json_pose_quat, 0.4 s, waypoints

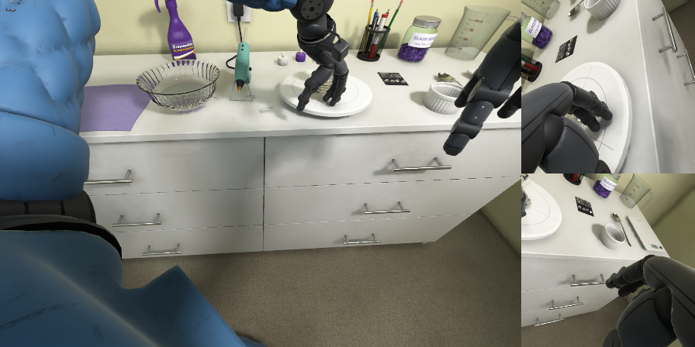R 552 17 163, 0 0 -100, 100 0 0, 96, tips 17 -13 122, 29 106 124, 6 107 125, -18 107 121. L 651 265 52, -8 19 -98, -96 25 13, 77, tips 17 -1 123, 28 -95 125, 6 -93 125, -13 -41 66. Camera 219 53 313, 50 45 -74, 67 -75 0
{"right": {"position": [0.552, 0.017, 0.163], "rotation": [0.000, 0.707, 0.707, -0.001], "gripper": 0.096, "thumb": [0.017, -0.013, 0.122], "index": [0.029, 0.106, 0.124], "middle": [0.006, 0.107, 0.125], "ring": [-0.018, 0.107, 0.121]}, "left": {"position": [0.651, 0.265, 0.052], "rotation": [0.027, -0.602, 0.792, 0.101], "gripper": 0.077, "thumb": [0.017, -0.001, 0.123], "index": [0.028, -0.095, 0.125], "middle": [0.006, -0.093, 0.125], "ring": [-0.013, -0.041, 0.066]}}

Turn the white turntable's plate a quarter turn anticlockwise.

{"right": {"position": [0.552, 0.017, 0.162]}, "left": {"position": [0.672, 0.245, 0.048], "rotation": [0.024, -0.602, 0.791, 0.106], "gripper": 0.076, "index": [0.028, -0.093, 0.125], "middle": [0.006, -0.092, 0.125]}}
